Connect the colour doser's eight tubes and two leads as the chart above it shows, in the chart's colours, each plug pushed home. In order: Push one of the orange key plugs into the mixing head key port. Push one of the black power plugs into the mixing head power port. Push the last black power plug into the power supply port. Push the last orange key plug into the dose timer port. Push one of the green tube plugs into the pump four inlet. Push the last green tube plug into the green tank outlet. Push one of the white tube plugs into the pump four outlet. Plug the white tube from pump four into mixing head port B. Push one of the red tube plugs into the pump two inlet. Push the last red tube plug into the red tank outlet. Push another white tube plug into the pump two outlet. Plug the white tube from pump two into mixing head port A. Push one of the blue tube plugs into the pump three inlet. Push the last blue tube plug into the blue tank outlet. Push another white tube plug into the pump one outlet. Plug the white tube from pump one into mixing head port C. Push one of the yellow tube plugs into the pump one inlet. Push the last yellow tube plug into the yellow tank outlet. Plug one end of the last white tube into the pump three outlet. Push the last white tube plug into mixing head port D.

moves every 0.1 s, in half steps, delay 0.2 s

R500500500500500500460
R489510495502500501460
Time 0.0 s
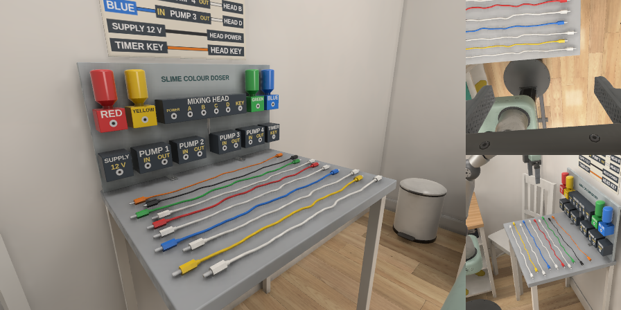C516 R569445410500600500579500561110e587432335

R472526488505498503460
R450542480508496506460
R433558473509496509465
R423566471510496510500
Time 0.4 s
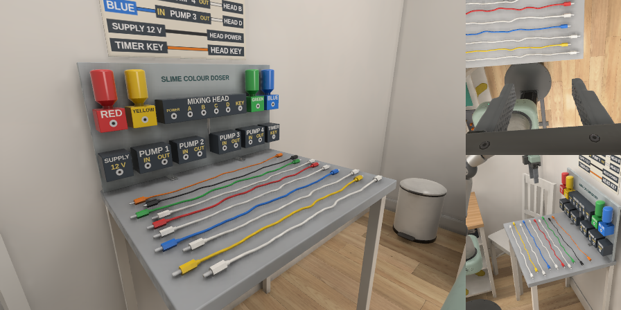C516 R561452407497600504578500562026e587430327

R420568468511496508500
R421568469510496510500
R421568469512494511500
R422568468512494511500
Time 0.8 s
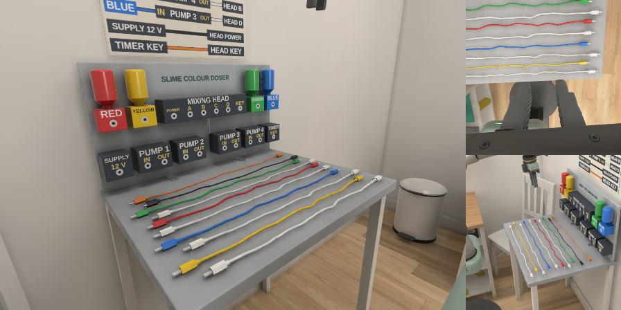C516 R543468401490599512576500565026e588427315

R421568467510494510500
R421568469510496510500
R421568469512496511500
R421568469511494512500
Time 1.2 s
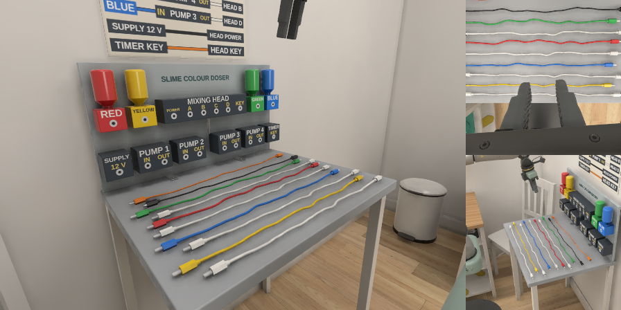C516 R528481395483597519574500568026e589426309

R421568469509494511500
R421568469510496510500
R421570469510496510500
R422568468509494511500
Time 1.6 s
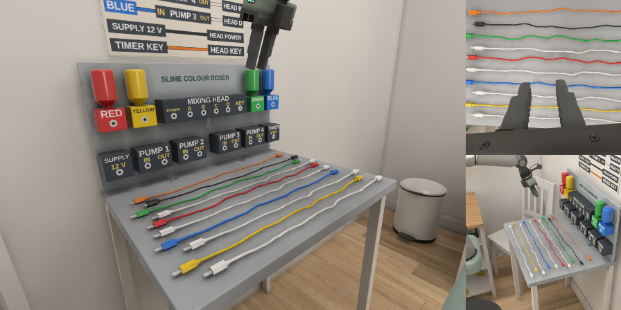C516 R510497388475593526571500570026e587426309

R421568469511494512500
R432558475510496510500
R449546479507496507500
R468526487504498505500
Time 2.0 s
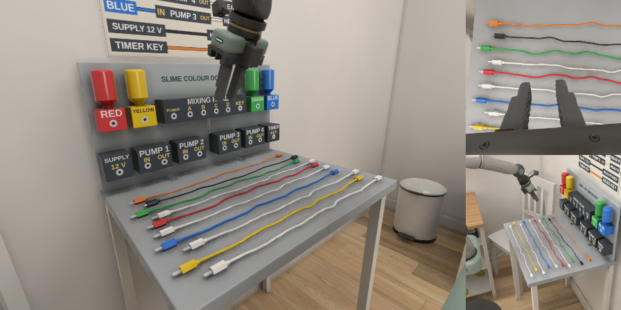C516 R493512381467589532569500573026e581427313

R486510495
hold
R502500501
hold
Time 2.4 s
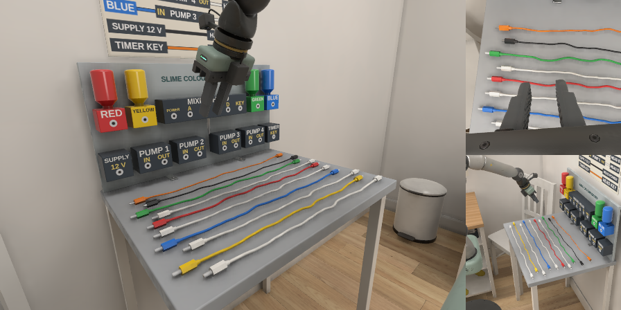C516 R489515379465588533568500573026e579428314

hold
B499500500
B492500500
B485500500
B484500500
B491500500
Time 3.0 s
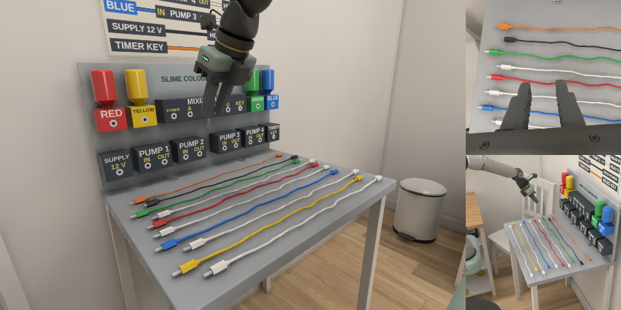C516 R491515377465588533568500573026e581428312

hold
hold
hold
hold
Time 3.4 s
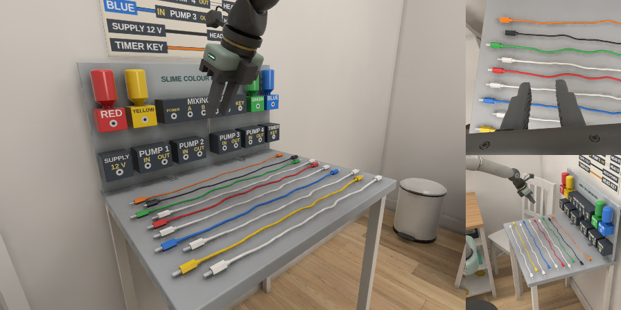C516 R493515375465588533568500573026e583428310

R497502500
R491508503500492500500
R480514508500484500500
R468524512498476499500
R459530513498468499500
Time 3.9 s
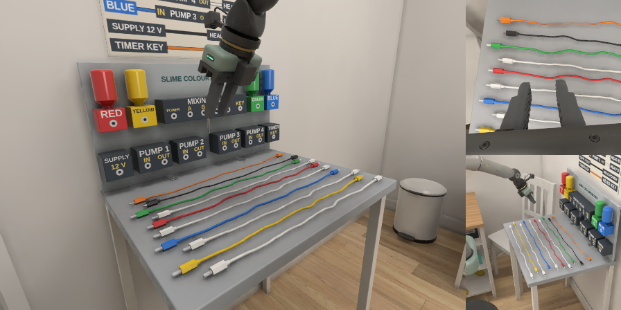C516 R491516376463588531565500576026e581429313

R456534518498466499500
R454532517500464500500
R453532516500464500500
R455532515500466500500
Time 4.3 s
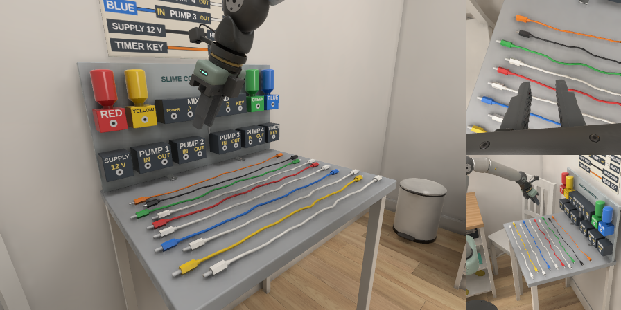C516 R482523379458588521545500589026e575433325

R455534515500466500500
R454534517500464497500
R454534517500464497500
R455534515500466500500
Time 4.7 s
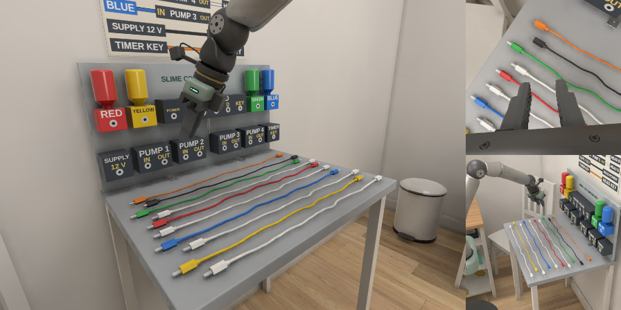C516 R470531383455589507515500599026e569441339

R455532515500466500500
R453534516500466500500
R455534515501466498500
R456534513501466498500
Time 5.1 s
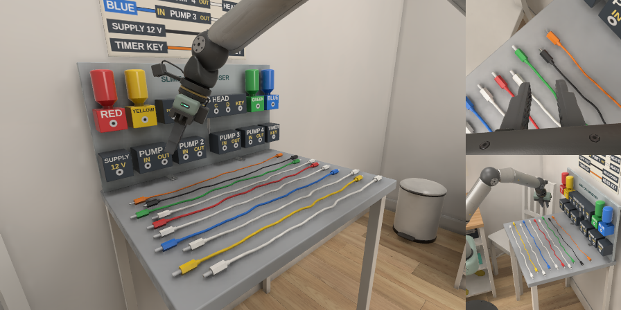C516 R462538386455589496492500600026e562453352

R458536515500466500500
R462538515500466500500
R465538515501466498500
R468540512501468498500
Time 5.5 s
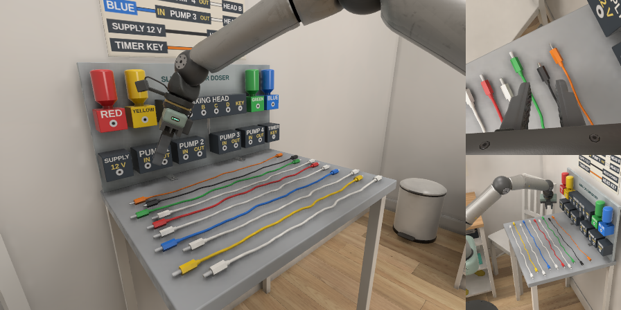C516 R452546390459590485466500594026e553469361

R474546513501470498500
R478544511500470500500
R483538507500476500500
R488528506500482500500
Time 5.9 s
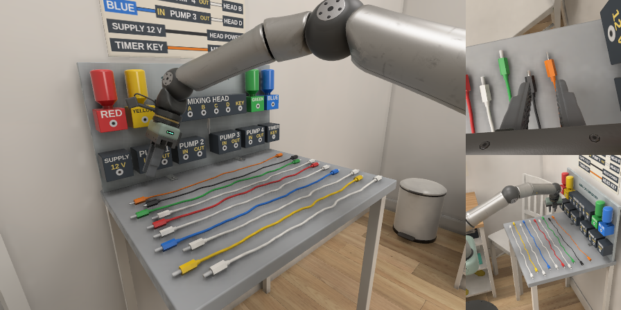C516 R445556393466590474441501581026e543486365

R493514503
hold
R500498500502500501500
hold
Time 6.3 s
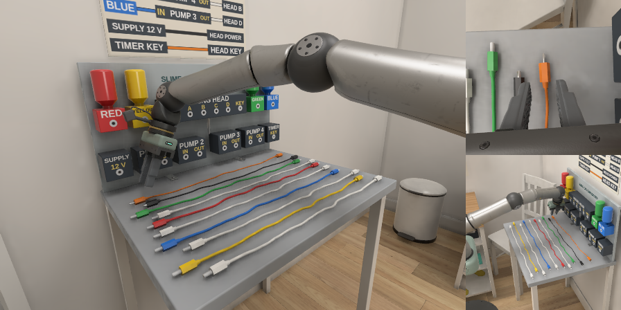C516 R443560394468590471434501575026e539493365

R499502502
R494512498
R489526495500502500500
R487534491
